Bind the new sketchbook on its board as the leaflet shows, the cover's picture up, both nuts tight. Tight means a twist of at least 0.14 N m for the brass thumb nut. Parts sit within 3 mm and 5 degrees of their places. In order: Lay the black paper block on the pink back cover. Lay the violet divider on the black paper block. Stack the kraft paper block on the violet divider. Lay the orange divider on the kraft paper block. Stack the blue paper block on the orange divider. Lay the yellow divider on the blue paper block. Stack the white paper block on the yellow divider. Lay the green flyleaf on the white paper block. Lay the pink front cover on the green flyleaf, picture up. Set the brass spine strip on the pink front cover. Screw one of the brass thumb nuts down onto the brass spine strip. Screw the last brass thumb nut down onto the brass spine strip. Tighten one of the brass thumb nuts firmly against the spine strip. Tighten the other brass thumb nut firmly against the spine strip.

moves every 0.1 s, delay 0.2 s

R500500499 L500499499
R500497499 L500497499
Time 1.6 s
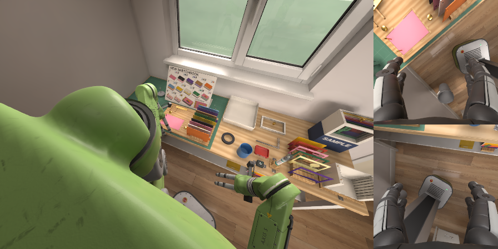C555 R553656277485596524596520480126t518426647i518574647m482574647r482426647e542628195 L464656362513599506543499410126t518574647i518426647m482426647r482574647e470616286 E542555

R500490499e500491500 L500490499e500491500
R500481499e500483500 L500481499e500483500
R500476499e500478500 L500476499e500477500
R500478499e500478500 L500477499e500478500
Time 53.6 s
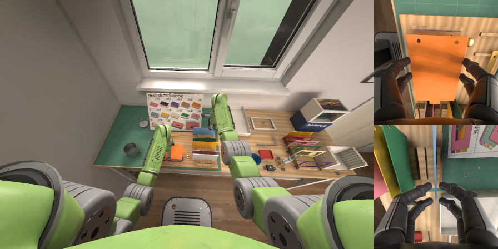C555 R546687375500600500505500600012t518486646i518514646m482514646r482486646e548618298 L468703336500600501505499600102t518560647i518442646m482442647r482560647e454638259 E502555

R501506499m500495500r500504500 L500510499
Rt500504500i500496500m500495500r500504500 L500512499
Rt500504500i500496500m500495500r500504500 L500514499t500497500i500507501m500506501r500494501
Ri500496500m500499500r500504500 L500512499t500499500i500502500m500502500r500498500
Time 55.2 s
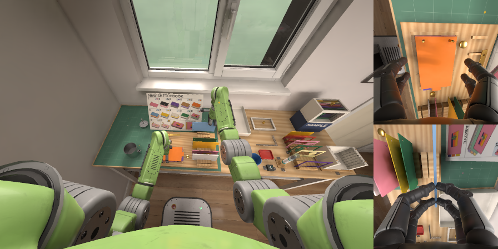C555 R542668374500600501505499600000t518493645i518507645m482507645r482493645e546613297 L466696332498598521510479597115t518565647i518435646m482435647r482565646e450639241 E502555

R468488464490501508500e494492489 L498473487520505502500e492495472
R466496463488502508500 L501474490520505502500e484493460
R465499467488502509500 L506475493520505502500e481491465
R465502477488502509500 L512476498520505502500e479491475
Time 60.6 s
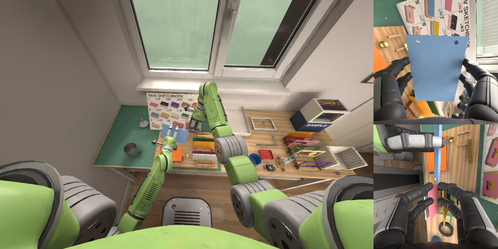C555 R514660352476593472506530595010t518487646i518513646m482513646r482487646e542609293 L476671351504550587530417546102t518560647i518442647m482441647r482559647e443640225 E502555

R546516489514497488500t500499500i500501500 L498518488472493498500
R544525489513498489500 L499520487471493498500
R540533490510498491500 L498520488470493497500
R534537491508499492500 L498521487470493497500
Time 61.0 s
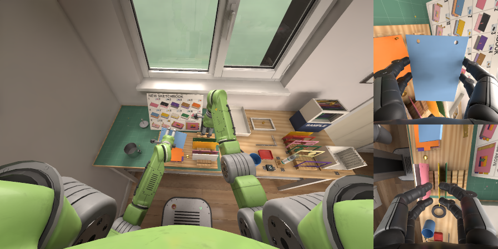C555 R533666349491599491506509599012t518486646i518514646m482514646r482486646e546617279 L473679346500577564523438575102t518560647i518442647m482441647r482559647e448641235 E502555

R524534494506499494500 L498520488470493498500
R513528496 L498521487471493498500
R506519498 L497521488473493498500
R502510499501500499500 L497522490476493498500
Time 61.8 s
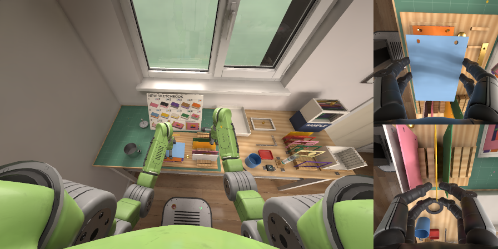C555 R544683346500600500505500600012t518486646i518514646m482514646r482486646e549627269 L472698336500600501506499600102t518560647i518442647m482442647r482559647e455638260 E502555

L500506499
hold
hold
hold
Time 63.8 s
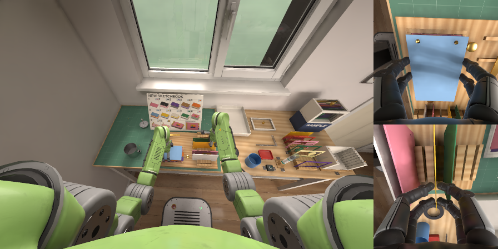C555 R544691347500600500505500600001t518492646i518509646m482508647r482492647e549629269 L467709336500600500504500600102t518560647i518442647m482441647r482560647e454640260 E502555

R500499499t500505498i500492497m500491496r500509496 Lt500501500i500499500m500499500r500501500
R500498499t500516491i500476486m500474485r500525485 L500498499t500502500i500498500m500498500r500502500
R500493499t500526482i500463472m500461472r500538472 L500491498t500503500i500498500m500497500r500502500
R500486499t500528480i500460468m500459468r500541468 L500485497502501500500t500503500i500496500m500496500r500503500
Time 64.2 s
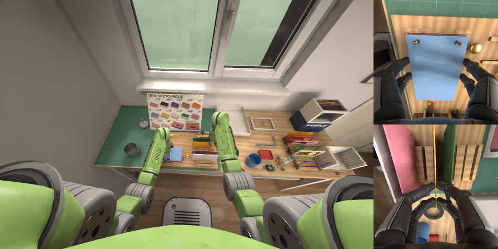C555 R544691347500600500505500600000t518494646i518507646m482507646r482494646e549629270 L467711336500600500505500600106t518562647i518440647m482440647r482561646e454640261 E502555

R498474499i500461469r500540469 L499478495505502501500t500502500i500496500r500503500
R496463499t500527482i500461470 L498474492509503501500m500498500
R492454499 L498472489514503501500
R489450499499500501500 L497474486518504502500m500499500
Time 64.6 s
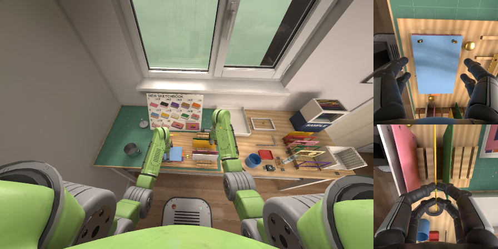C555 R544684346500600500505500600000t518495645i518506646m482506646r482495646e548628269 L467704335500600505506495600113t518565647i518436647m482436647r482565646e454640257 E502555

R482452502497500502500 L497474485519505502500
R475461505494501504500e494471522 L497475485519505502500e494500472
R467476508490501507500 L497475487520505502500
R461488510487502510500 L498475488521505502500
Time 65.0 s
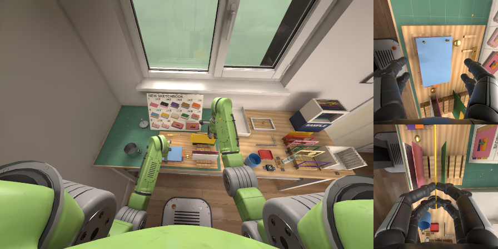C555 R538665347498600498505502600000t518495645i518506646m482506646r482495646e547621273 L466693331498596529513472595114t518565647i518435647m482435647r482565646e450640241 E502555

R461496509487502511500 L502475490521505502500
R465500506489502510500 L507476495520505502500
R469502503490502509500 L513477499520505502500
R472503502491502508500 L517477503520505502500
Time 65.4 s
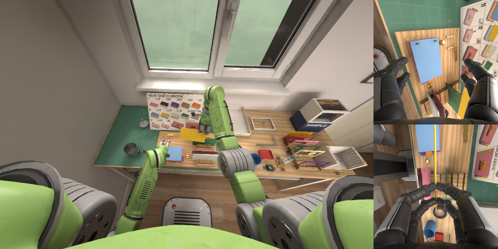C555 R521660351484597480506521597000t518495645i518506646m482506646r482495646e543610288 L466681328498582557521445581114t518565647i518435647m482435647r482565646e443637219 E502555

R473504502492502508500 L520477506521505502500
R474505502492502508500 L520478507520505502500
R475504502492502507500 L520478507520505502500
R478504501493501506500 L520480509519505501500
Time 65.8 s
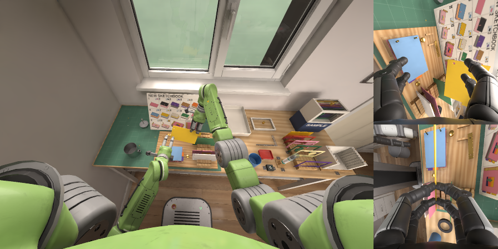C555 R509662352474591468506535594000t518495645i518506646m482506646r482495646e540609296 L473671331501564577528426561114t518565647i518435647m482435647r482565646e434636216 E502555

R484502500496501505500 L517486514516504501500
R491501499498501503500 L513494520512503501500
R497500499 L509502524508502501500
R500500499500500501500 L505508524
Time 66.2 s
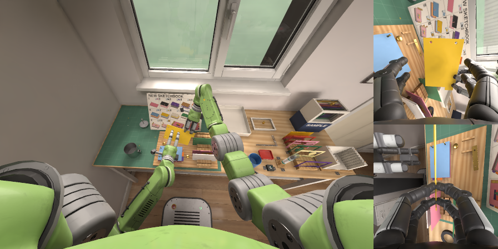C555 R502663352468586462505542591000t518495645i518506646m482506646r482495646e538609300 L480665337504545589532415541114t518565647i518435647m482435647r482565646e432638219 E502555

L502507517
L501504509
hold
hold
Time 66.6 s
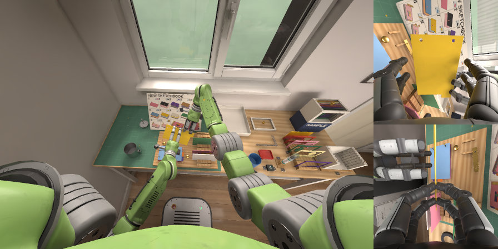C555 R502663352467586461504542591000t518495645i518506646m482506646r482495646e538609301 L481668345505542591533414538114t518565647i518435647m482435647r482565646e437640223 E502555

hold
R501499499
hold
hold
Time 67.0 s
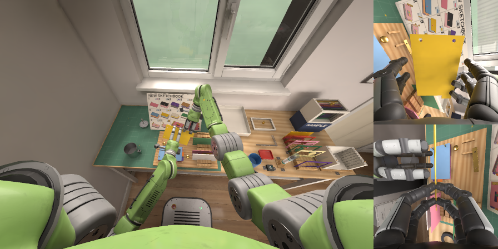C555 R502663352467586461505542591000t518495645i518506646m482506646r482495646e538609301 L482668345505542591533414538114t518565647i518435647m482435647r482565646e438640223 E502555

hold
L500499501499500500500
L500500503498500500500
Rt500526482i500460469r500539470 L501501506498500500500
L501502508498500500500t500497500i500502500m500502500r500497500
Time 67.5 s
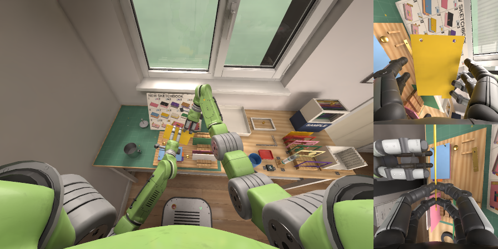C555 R502663352467586461505542591000t518495645i518506646m482506646r482495646e538609301 L481668345505543590533414539114t518565647i518435647m482435647r482565646e438640223 E502555

L501502507t500495500i500505500m500504500r500494500
L501502504m500504500
L500501501t500497500i500505500m500504500r500494500
Li500505500m500504500r500499501
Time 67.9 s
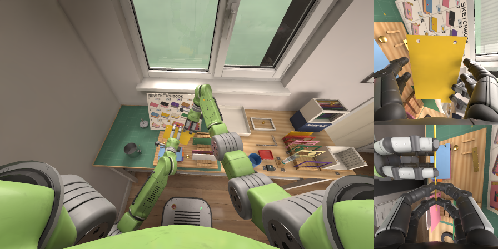C555 R502663352467586461505542591000t518495645i518506646m482506646r482495646e538609301 L482669349505545589533415541107t518561647i518439647m482438647r482561646e440641226 E502555

L500499499t500503500i500499500m500504500
Lt500499500i500503500m500502500r500494501
Lt500495501i500508501m500506501r500487501
Li500509501m500508501r500489501
hold
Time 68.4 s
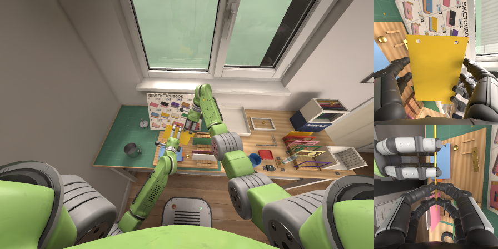C555 R502663352467586461505542591000t519495645i518506646m482506646r482495646e538609301 L482669349505545589533415541103t518560647i518441646m482441647r482559647e441641226 E502555

Li500509501
Lr500490501
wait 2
Rt500514493i500477487m500477487r500522488
Rt500499500i500499500m500499500r500501500
Ri500501500m500501500r500499500
Rt500499500i500501500m500501500r500499500
Rt500499499i500501499m500501499r500499499
Rt500498499i500502499m500502499r500498499
Rt500494500i500505500m500506500r500494500
Ri500505500
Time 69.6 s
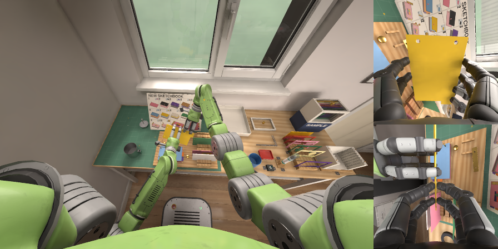C555 R502663352467586461505542591001t519492645i518509646m482509646r482491646e538609301 L482669349505545589533415541102t518560647i518442646m482441647r482559647e441641226 E502555

Ri500504501
Rt500499501
R502497499t500499501 L500499499
R504494500 L498499500
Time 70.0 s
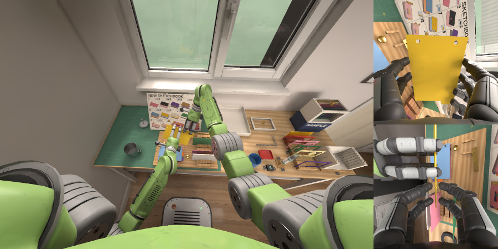C555 R502663352467586461504542591011t518487646i518514646m482514647r482486646e538609301 L482669349505545589533415541102t518560647i518442646m482441647r482559647e441641226 E502555

R511491497503500498500 L494499502499500501500
R520490491506499495500 L488499504498500500500
R531494482509498492500 L484501504494499499500
R540499472512498490500 L484505500489497499500
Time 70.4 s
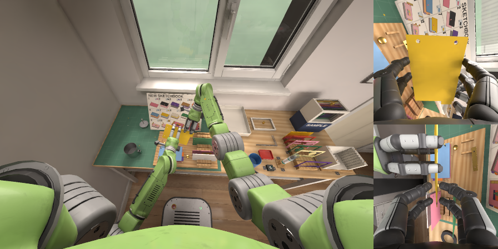C555 R504661352468587463505541591013t519486647i518515647m482514647r482486646e539608300 L480669350505546589533415542102t518560647i518442646m482441647r482559647e441641226 E502555

R544504466514498489500 L489512495482495499500
R545507464514497488500 L494517490476493498500
R544514465513497488500 L498520488472493497500
R541522467511498489500 L499521488471492497500
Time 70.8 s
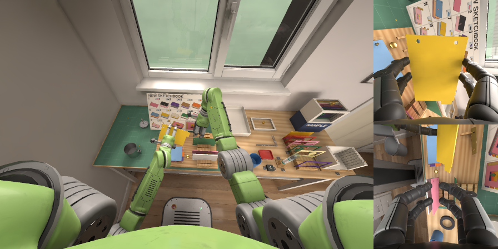C555 R521661342481596480507521597013t519486647i518515647m482514647r482486646e545615276 L474673350502562579529424558102t518560647i518442646m482441647r482559647e446641230 E502555

R537530469509498491500 L498521487470492497500
R532535473507498492500 L498521487470492497500
R525534478505499494500 L497522487470493497500
R515530485503499496500 L497522488471493498500
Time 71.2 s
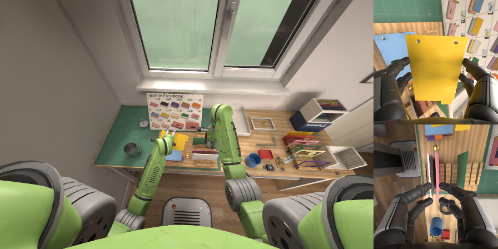C555 R537670330495600496506505600013t519486647i518515647m482514647r482486646e549626256 L473683344499588548519453586102t518560647i518442646m482441647r482559647e451641243 E502555

R508522492502500498500 L497522489473493498500
R503513496 L498523490478494498500
R500505499 L498524492484496498500
R499502499 L499523495491497499500
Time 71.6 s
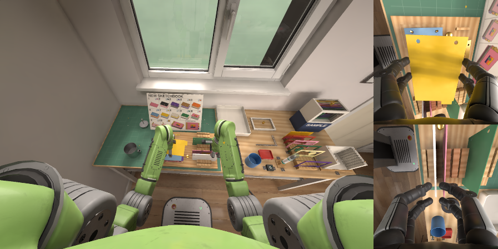C555 R543681325499600500505500600013t519486647i518515647m482514647r482486646e550631249 L472692338499599512509488599102t518560647i518442646m482441647r482559647e454639258 E502555

L499517497
L500511498
R500499498 L500504499
Re500484498 Le500491502
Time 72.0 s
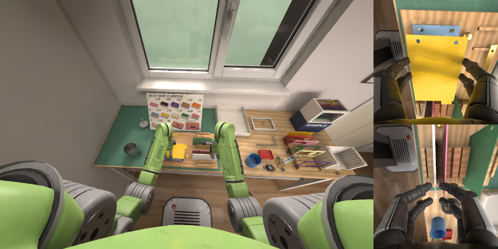C555 R543682325500600500505500600013t519486647i518515647m482514647r482486646e550631248 L472701336500600500505500600102t518560647i518442646m482441647r482559647e455639261 E502555

Le500491502
L500500499500500500500
hold
hold
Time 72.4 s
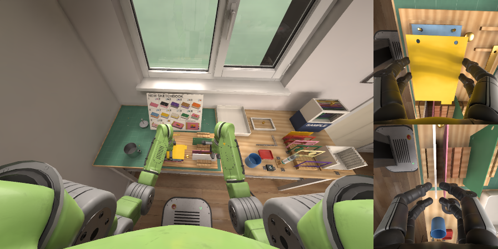C555 R543682325500600500505500600013t519486647i518515647m482514647r482486646e550627248 L472702336500600500505500600102t518560647i518442646m482441647r482559647e455638261 E502555

Le501495502
hold
hold
hold
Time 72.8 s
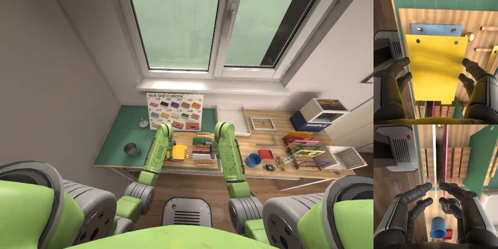C555 R543682325500600500505500600013t519486647i518515647m482514647r482486646e550627248 L472702336500600500505500600102t518560647i518442646m482441647r482559647e455638261 E502555

R500503499 L496499500
R500507499 L493500500
R500511498 L489502500501499500500
R500513498 L488504499
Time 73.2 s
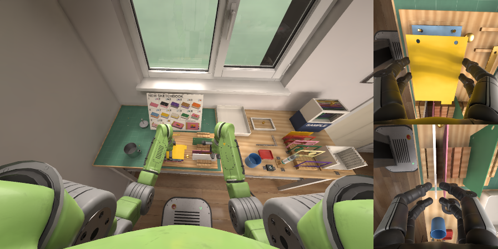C555 R543683325500600500505500600013t519486647i518515647m482514647r482486646e550627248 L471702336500600500505500600102t518560647i518442646m482441647r482559647e455638261 E502555

R500513499 L491506499
R500511499t500503500i500497500m500497500r500502500 L495507499
R500508499t500505500i500495500m500495500r500505500 L498508499
R500505499t500505500i500495500m500495500 L500509499
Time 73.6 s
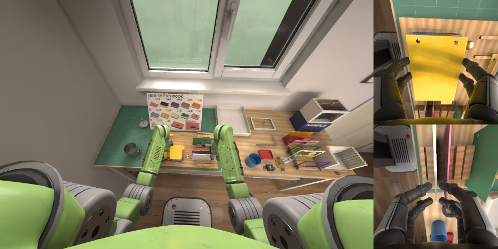C555 R543688324500600500505500600013t519486647i518514647m482514647r482486646e550629248 L467704337500600501504499600102t518560647i518442646m482441647r482559647e454638260 E502555

R500503499t500505500i500494500m500495500r500505500 L500510500501500500500
Rt500505500i500495500m500495500r500505500 L500511499t500498500i500507501m500506501r500492501
Rt500500499i500499500m500500499r500502500 L500508498t500499500i500502500m500502500r500497500
Rt500512494i500482491m500483491r500516492 L500504499t500501500i500499500m500499500r500501500
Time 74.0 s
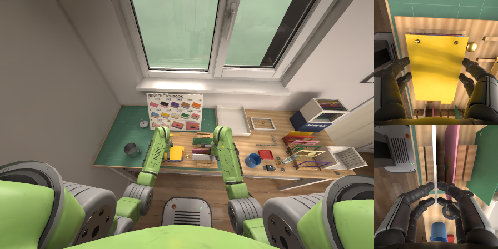C555 R543690324500600500505500600002t519491647i518509648m482509647r482491647e550630248 L467709337500600501504499600102t518560647i518442647m482441647r482559647e454639260 E502555

Rt500523486i500467478m500467479r500531480 L500499500t500501500i500498500r500501500
R500498499t500530480i500458468m500458469r500541469 L500496499t500502500i500498500m500498500r500502500
R500492499m500460470r500540470 L500489498501500500500t500503500i500498500m500497500r500502500
R499485499 L499482497503501501500t500504500i500496500m500496500r500504500
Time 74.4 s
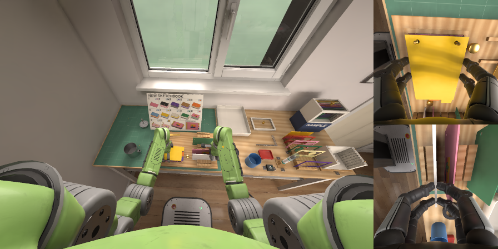C555 R543691324500600500505500600000t519493646i518507646m482507646r482493646e550630247 L467709337500600502504498600106t518561647i518440646m482440646r482561646e454639260 E502555

R498474499 L499476493508502501500t500502500i500496500
R496464499 L498473490512503501500m500498500
R492454499 L497472487516504502500
R489449501 L497473486518505502500
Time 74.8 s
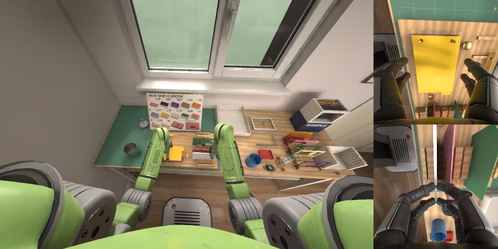C555 R542681324500600500505500600000t519493645i518507646m482507646r482493646e550627247 L466701335499599511507489599113t518565647i518436646m482436646r482565646e453639251 E502555

R484453508498500501500e496474521 L497475485519505502500e494500472
R481463518495500503500 L497475485520505502500
R476477532492501506500 L498476487521505502500
R472488541491502508500 L500476488520505502500
